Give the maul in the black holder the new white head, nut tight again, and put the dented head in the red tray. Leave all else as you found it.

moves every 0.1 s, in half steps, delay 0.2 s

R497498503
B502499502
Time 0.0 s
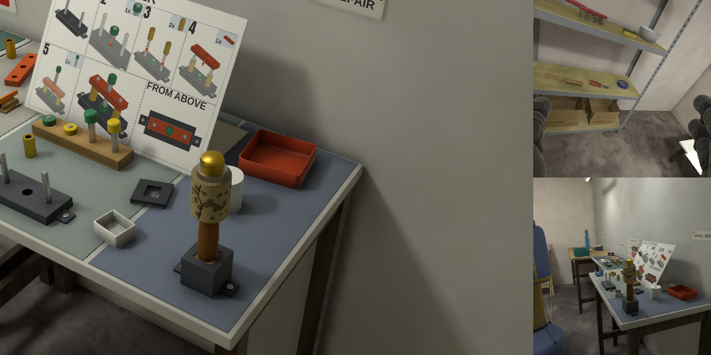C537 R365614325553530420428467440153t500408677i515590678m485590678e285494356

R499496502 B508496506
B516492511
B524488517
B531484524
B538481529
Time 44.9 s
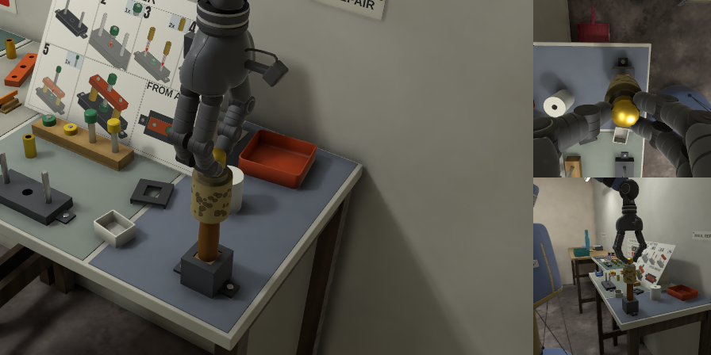C537 R492630430499600500458499409020t500479675i515521677m485521677e444507332

R496490500500392500500
R497492501500392500500
R496492500501396498500e481490509
R496492500501398498500e496498500
R496492498500398500500e503502497
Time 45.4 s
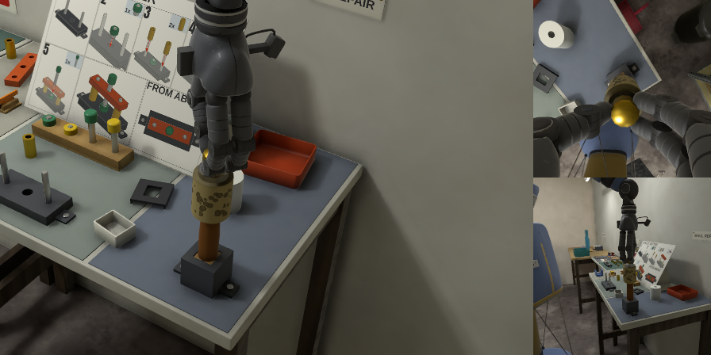C537 R492630430500600499550500414020t500479675i515521677m485521677e434501337

R496492498500404500500e504502500
R496492500500436500500e504502500
R496492500500474500500e504502502
Re506504502
hold
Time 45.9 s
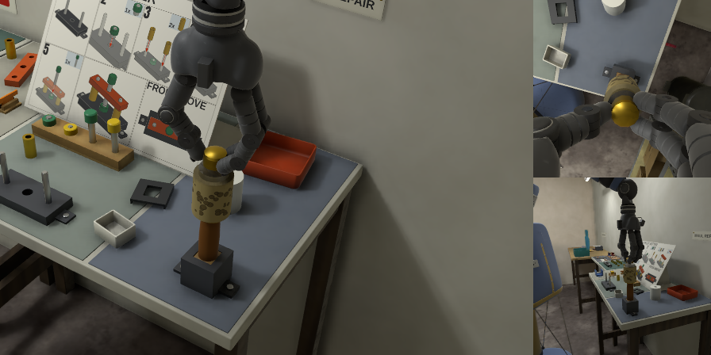C537 R491629430500600500597500477020t500479675i515521677m485521677e433500336

Rt500521491i500482493m500483494
R497492501500502500500t500508497i500493498m500493498e512506498
R497492501500504500500t500499500i500501500m500501500e520512493
R497494501500512500500t500498500i500502500m500502500e531518487
R497494501500522500500t500498500i500503500m500503500e545528480
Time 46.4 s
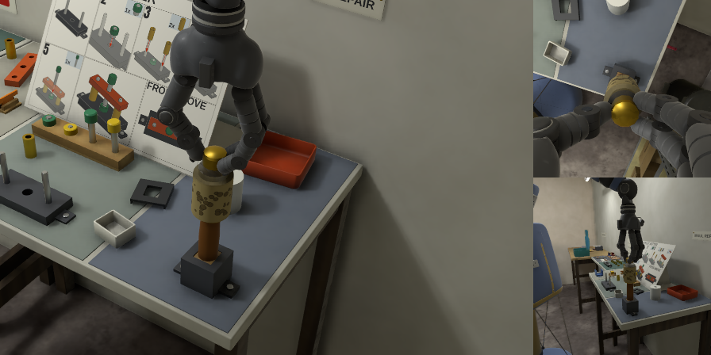C537 R491629430500600500598500479021t500478675i515522677m485521677e434500336

R497496503500552500500e571544471
R498500504500582500500
R499500502500600500500t500500499
R497498503500604500500
R495498502500606500500
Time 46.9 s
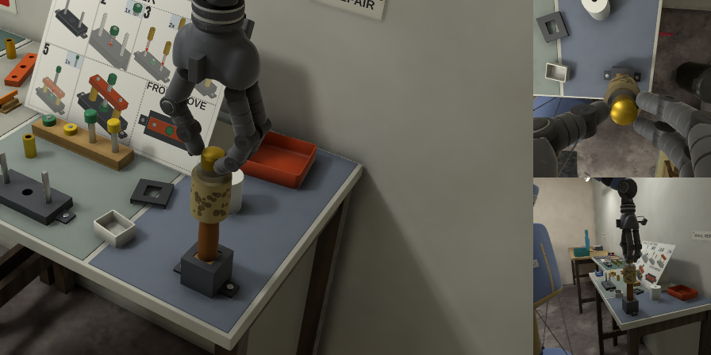C537 R491629430500600500584500445028t500475676i515525678m485525677e446508329

R499498502500606500500
R500500500500606500500
R499500502500604500500e532526496
R497498501500604500500
R497496501500606500500
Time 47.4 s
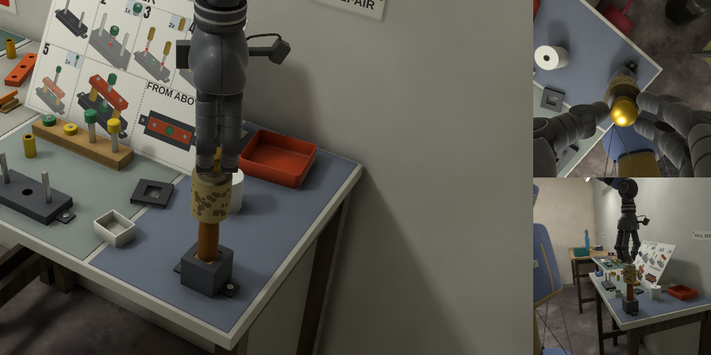C537 R492629430500600500504500400028t500475675i515525678m485525677e456516326

R498498499500606500500e530530495
R500500500500604500500
R498498499500602500500e525524497
R497498501500600500500
R496498500500600500500m500499499e522524498
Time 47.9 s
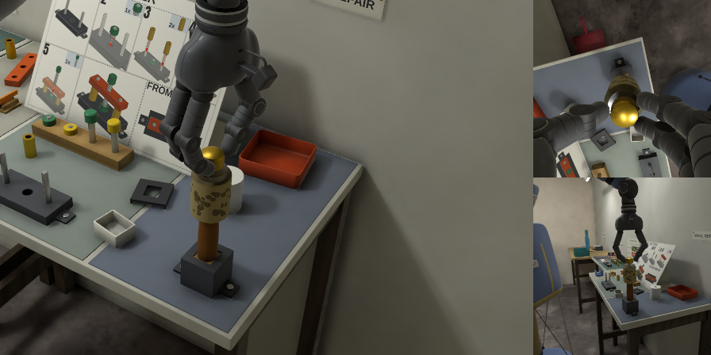C537 R492629430500600500422500438028t500475675i515525678m485525677e463522324

R496500500500600500500
R496498498500602500500t500499501m500501500e521524496
R496498498500602500500i500501500
R496498500500600500500t500498501e520524498
R496498500500600500500
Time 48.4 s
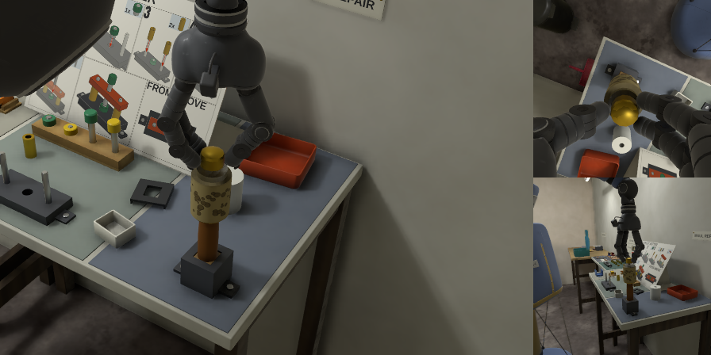C537 R492629430500600500403500524028t500475675i515525678m485524677e468528322

R496498500500600500500i500501501m500501501e519522497
R497498501500602500500t500498500i500501500m500502501
R496496500500600500500i500501500e512514498
R496498500500596500500t500499501e496494500
R496498500500592500500e494492500
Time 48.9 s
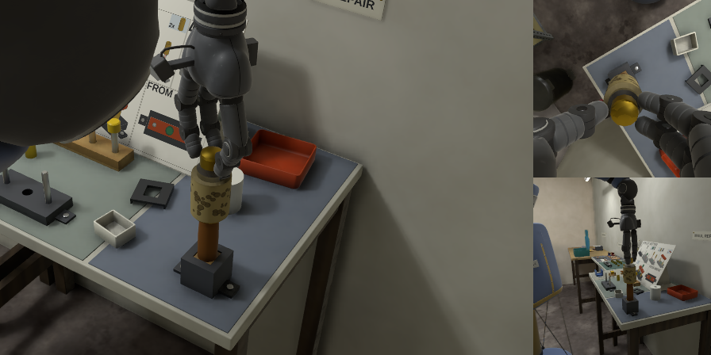C537 R492629429500600500459500591032t500473676i515527678m485527678e473533322

R496498500500592500500
R496498500502592501500e514516497
R497498501502592501500e496494498
R495498502500592500500e491490501
R495496502500590500500
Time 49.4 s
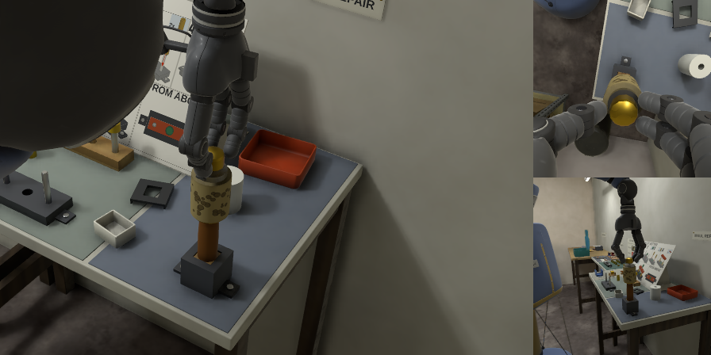C537 R491629429500600500541500591033t500471677i515527678m485527678e473534322

R497498503501560498500
hold
R496498500500504500500
hold
hold
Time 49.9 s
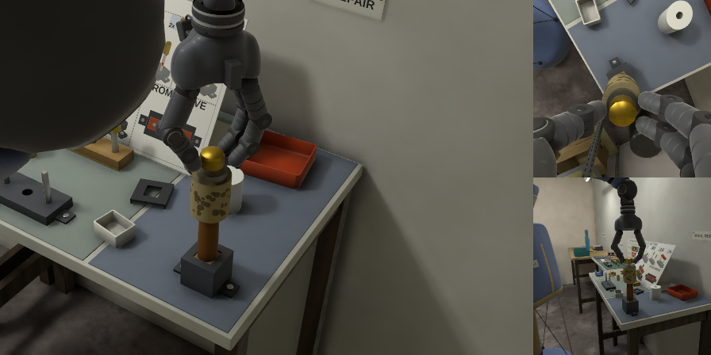C537 R491630430500600500586500552033t500471677i515527678m485527678e473534322

R497498501500496500500t500504500i500497500m500497500e492490503
R499498502500494500500t500506500i500490500m500490500e488484504
R497496501498488499500t500506500e490488502
R497496501500476500500t500500499i500495500m500495500
R500498500500446500500t500507497i500497498m500497498e494492500
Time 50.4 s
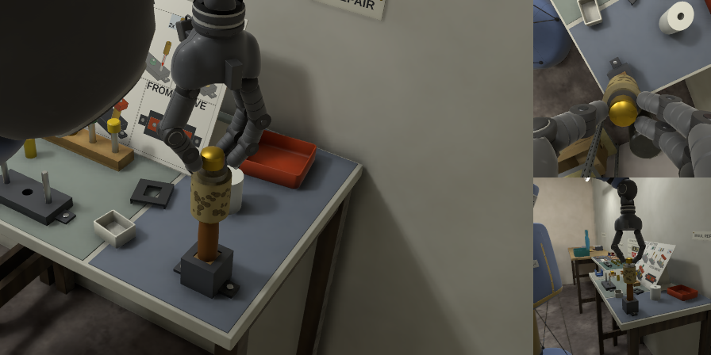C537 R491630430500600500585500553028t500474677i515524678m485524678e472532322

R500498500500418500500t500520492i500488495m500489495
R497496501500402500500t500530487i500480491m500482492e484482502
R497496501500400500500t500532485i500476490m500478491
R498494499501400498500t500530486i500475490e480480502
R498494499501400498500
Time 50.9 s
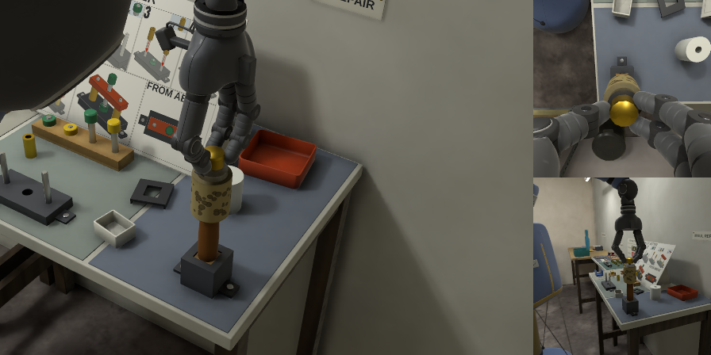C537 R492630429500600500545500589020t500478676i515521678m485519677e469528322

R497494501500398500500e480478507
R499494502498398499500
R499494502498400499500
R499494502501398498500e476478510
R499494502500396500500
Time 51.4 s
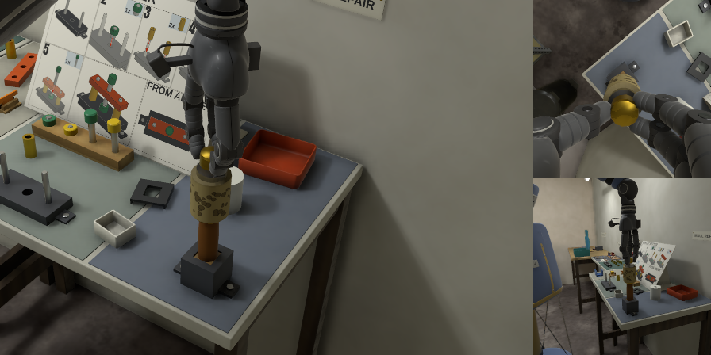C537 R492630429499600500457499590019t500478676i515521678m485519677e463522323

R497494501500394500500
R498496504500394500500e473476513
R498498504501396498500
R497494503499396497500
R496496500498394499500e470476516
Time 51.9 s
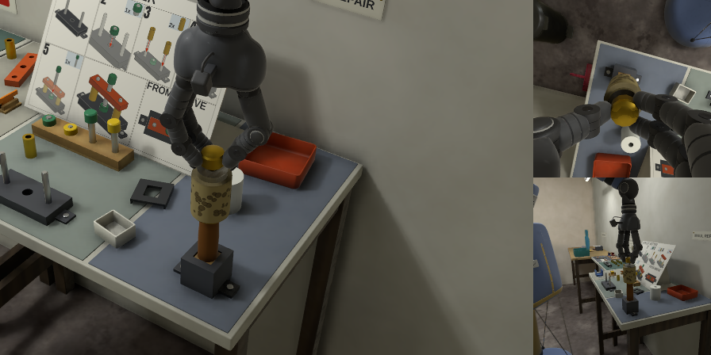C537 R492629430499600500402499519019t500478676i515521678m485519677e456516326

R497496501500394500500
R497496503500396500500e468476515
R497494501500396500500
R495494502500394500500
R496496500500392500500e464476518
